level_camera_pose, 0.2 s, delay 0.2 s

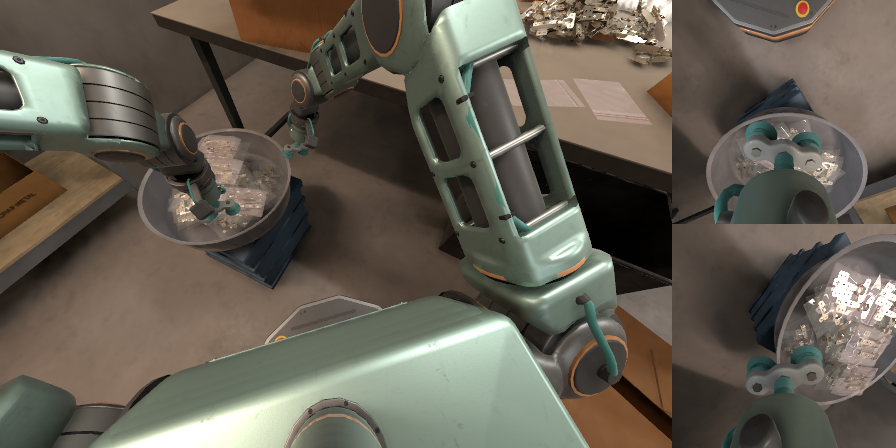R -115 458 484, -33 95 0, -82 -29 -49, 40. L -249 415 260, 0 100 0, -96 0 -27, 40. Camera 1091, 0 88 48, 100 0 0
R471614371467595500418471451040 L438604315500600500404500473040

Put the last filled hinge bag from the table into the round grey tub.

R488595362475597499419479446040
